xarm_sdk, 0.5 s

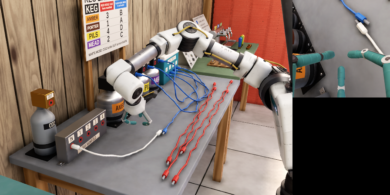R 621 -124 83, 4 -67 -74, -4 74 -67, 30, tips 0 -22 199, 19 11 200, -18 11 200. Base. Camera 357 980 643, 19 -91 -37, -98 -21 0
arm.set_servo_cartesian([621.1, -124.1, 82.7, -138.1, 0.2, -176.5])
arm.set_gripper_position(147)
arm.move_thumb(0.0, -21.9, 199.4)
arm.move_index(18.5, 10.9, 199.7)
arm.move_middle(-18.4, 10.7, 199.6)
base.move(0.0, 0.0, 0.0)

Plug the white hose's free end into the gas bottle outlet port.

arm.set_servo_cartesian([554.4, -99.4, 62.4, -138.0, -0.1, -180.3])
arm.set_gripper_position(145)
arm.move_thumb(0.0, -21.7, 199.4)
arm.move_index(18.6, 11.0, 199.4)
arm.move_middle(-18.8, 11.2, 199.5)
base.move(0.1, -0.2, 0.0)
